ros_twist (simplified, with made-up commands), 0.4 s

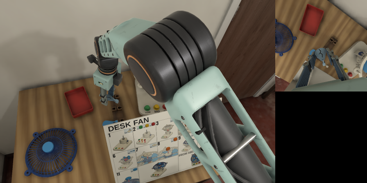R 579 239 144, 5 7 -100, 80 -60 0, 42. Base. Camera 124 242 807, 56 -16 -81, -21 -98 4

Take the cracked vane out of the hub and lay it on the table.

twist: {linear: {x: -0.119, y: 0.196, z: -0.105}, angular: {x: -0.01, y: -0.01, z: 1.00}}
gripper: {position: 0.036}
cmd_vel: {linear: {x: 0.000, y: 0.000}, angular: {z: 0.000}}
